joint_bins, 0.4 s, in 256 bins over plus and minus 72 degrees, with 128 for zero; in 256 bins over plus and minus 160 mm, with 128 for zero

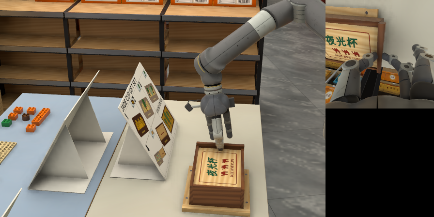R joints 38 70 70 109 142 -80 -35, 501 135 98, -23 9 -97, 41 -89 -18, 8, tips 0 -17 176, 30 95 176, 0 14 177, -30 95 176. Torso joints 814. Camera -161 1518 951, 49 -76 -43, -84 -54 -1

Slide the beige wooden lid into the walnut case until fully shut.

128 128 128 128 128 128 128 15 128 109 137 128 128 128 128 155 142 128 128 128 128
